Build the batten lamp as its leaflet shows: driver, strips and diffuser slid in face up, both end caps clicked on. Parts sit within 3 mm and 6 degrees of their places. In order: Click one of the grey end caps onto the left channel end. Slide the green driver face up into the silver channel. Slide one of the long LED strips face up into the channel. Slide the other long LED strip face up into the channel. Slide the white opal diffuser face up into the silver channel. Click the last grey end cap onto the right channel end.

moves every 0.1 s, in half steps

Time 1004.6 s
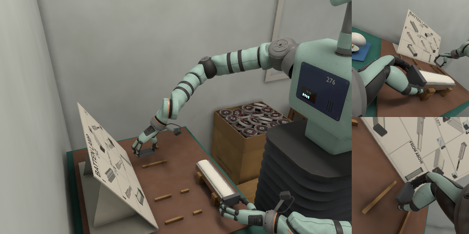C530 R472663467493599513411500455053t513509605i517575607m503574605e535599530 L544664402463525590593502537053t514493605i517428605m505427605e654647361

R541494497468500485500
R544496498465500484500
R544496498465500484500
R546496498466500486500e521498537
R546498498466500486500
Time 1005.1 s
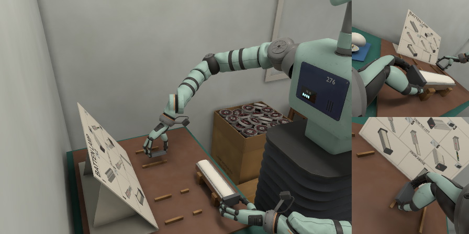C530 R484663465506598481410497456053t513509605i517575607m503574605e541599542 L544664402463525590593502537053t514493605i517428605m505427605e654647361

R546498498465500484500
R546500498465500484500
R543498496465500484500
R545498496465500484500
R547500497465500484500
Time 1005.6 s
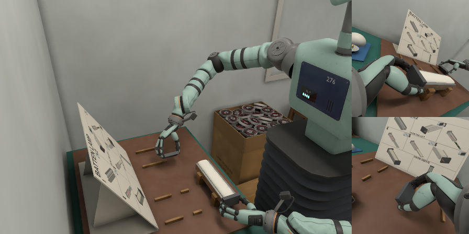C530 R496663463520585451410496457053t513509605i517575607m503574605e547600551 L544664402463525590593502537053t514493605i517428605m505427605e654647361

R547500497465500484500
R545500496465500484500
R544500494466500486500
R546500493466500486500
R547500495465500484500
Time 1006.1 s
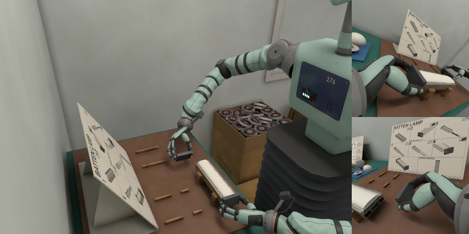C530 R509663461531561427409496459053t513509605i517575607m503574605e558610556 L544664402463525590593502537053t514493605i517428605m505427605e654647361

R547500495465500484500t501542486i500478498m501477495
R547500495466500486500
R544500494466500486500
R542502492468500487500
R535504486476500491500
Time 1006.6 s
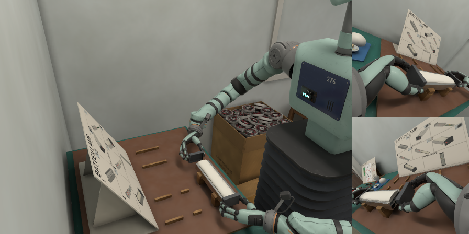C530 R520663459536532413408495460054t510508605i518574607m504574605e577630554 L544664402463525590593502537053t514493605i517428605m505427605e654647361

R527506480485500494500
R520506477492500496500t505543486
R513502477
R508498485
hold
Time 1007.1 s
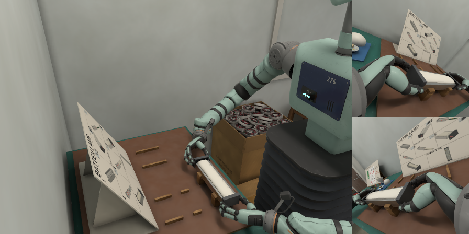C530 R524664454537527411408496461054t510508605i518574607m504574605e581635550 L544664402463525590593502537053t514493605i517428605m505427605e654647361

hold
hold
Rt506543486
hold
L502496499
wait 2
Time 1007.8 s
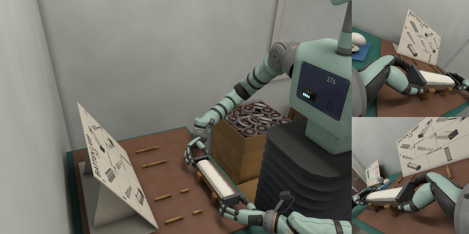C530 R524664454537527411408496461054t513508605i518575607m504574605e581635550 L544664402463525590593502537053t514493605i517428605m505427605e654647361

R503498497506500500500
R503498495513500500500
R503498495
R504498494
R506496492 L504498499
